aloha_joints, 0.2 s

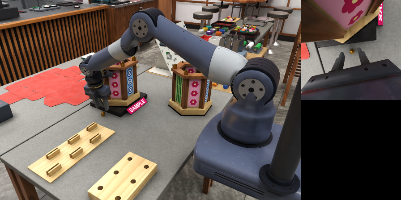R joints -2 76 44 -14 59 91, 692 -18 50, 4 -20 -98, -99 -14 -1, 42. Torso joints 588. Base. Camera -20 666 628, 47 -73 -49, -84 -54 -1
[-0.042, 1.322, 0.765, -0.237, 1.038, 1.593, 0.39, 0.588, 0.000, 0.000, 0.000]

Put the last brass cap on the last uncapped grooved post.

[-0.042, 1.326, 0.764, -0.237, 1.035, 1.594, 0.39, 0.588, 0.000, 0.000, 0.000]
